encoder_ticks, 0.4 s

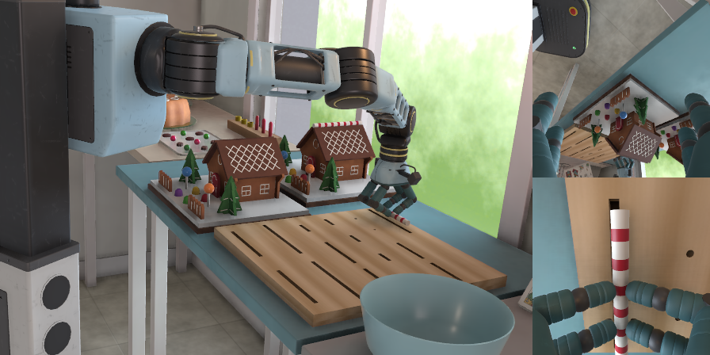R joints 88 42 -118 53 -73 66 38, 574 -390 850, 0 0 -100, -87 50 0, 6, tips 19 -11 109, 19 11 109, -19 11 108, -19 -11 108. L joints 115 95 -107 121 -68 81 39, 384 308 1044, 11 -43 -90, 97 23 1, 112, tips 19 66 131, 19 -66 131, -19 -66 131, -19 66 131. Torso joints 718. Base. Camera -783 -903 1352, 82 50 -29, 54 -84 6
3052,2530,708,2657,1218,2802,2480,6,19,-11,109,19,11,109,-19,11,108,-19,-11,108,3356,3132,832,3428,1276,2966,2496,112,19,66,131,19,-66,131,-19,-66,131,-19,66,131,718,0,0,2048

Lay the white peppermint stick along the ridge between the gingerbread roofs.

3132,2547,711,2836,1167,2837,2460,0,19,-9,107,19,8,106,-19,8,106,-19,-8,106,3356,3132,832,3428,1275,2966,2496,112,19,66,131,19,-66,131,-19,-66,131,-19,66,131,718,0,0,2048
